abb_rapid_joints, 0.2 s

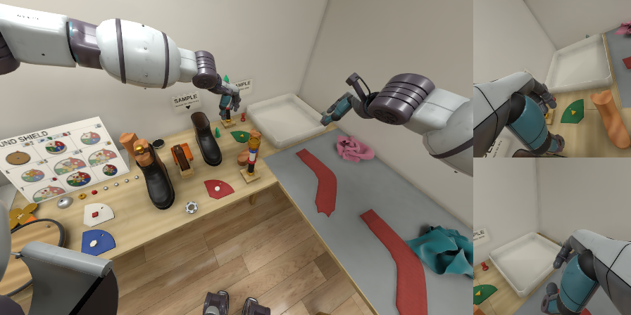R joints 86 63 -74 122 42 -66 102, 702 -209 1120, 25 43 -87, 89 -45 4, 18, tips 24 31 133, 25 85 135, 9 55 93. L joints 121 46 -122 104 63 -42 52, 761 176 1044, 3 5 -100, -94 35 -1, 58, tips 21 -19 154, 34 -97 155, 9 -97 155. Torso joints 533. Base. Camera 147 16 1503, 61 12 -78, 20 -98 0
T_ROB_R: MoveAbsJ [86.0,63.2,-74.1,122.3,42.5,-65.7,101.5], vmax, fine, tool0;
T_ROB_R: g_MoveTo 18.5;
T_ROB_R: Set_thumb [24.0,30.9,133.0];
T_ROB_R: Set_index [25.3,85.0,135.0];
T_ROB_R: Set_middle [8.5,54.6,92.9];
T_ROB_L: MoveAbsJ [121.0,45.7,-121.6,103.7,63.0,-42.3,52.2], vmax, fine, tool0;
T_ROB_L: g_MoveTo 57.9;
T_ROB_L: Set_thumb [21.3,-18.8,153.6];
T_ROB_L: Set_index [33.6,-96.8,154.9];
T_ROB_L: Set_middle [8.6,-97.4,154.9];
Set_torso [532.7];
Set_base [0.0,0.0,0.0];

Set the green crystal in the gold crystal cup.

T_ROB_R: MoveAbsJ [86.1,63.3,-74.1,122.3,42.6,-65.6,101.5], vmax, fine, tool0;
T_ROB_R: g_MoveTo 18.6;
T_ROB_R: Set_thumb [24.0,31.0,133.0];
T_ROB_R: Set_index [25.1,85.0,134.9];
T_ROB_R: Set_middle [8.5,54.4,92.2];
T_ROB_L: MoveAbsJ [118.6,42.6,-121.0,100.0,55.8,-53.0,70.4], vmax, fine, tool0;
T_ROB_L: g_MoveTo 57.8;
T_ROB_L: Set_thumb [21.2,-18.9,153.6];
T_ROB_L: Set_index [33.6,-96.4,154.8];
T_ROB_L: Set_middle [8.6,-97.2,154.9];
Set_base [-0.1,-0.2,0.0];
